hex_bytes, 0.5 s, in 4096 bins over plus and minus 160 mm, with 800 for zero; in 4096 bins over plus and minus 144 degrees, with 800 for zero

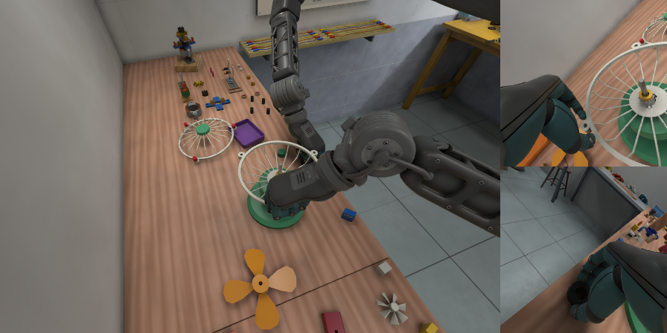R 172 544 486, 0 100 1, 63 0 -77, 38, tips 14 20 124, 24 73 126, 6 72 126, -10 43 56. L 66 412 235, 0 100 0, 100 0 2, 14, tips 15 -27 124, 15 -68 125, 6 -43 74, -10 -40 66. Base. Camera 560, -1 76 64, 100 1 0

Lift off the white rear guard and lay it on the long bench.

75E7C84148007FF83972580C7C980080084A80080083F8008007E08717FF800806800800800D537FD81E8057F47F2806802808805800804802800800800
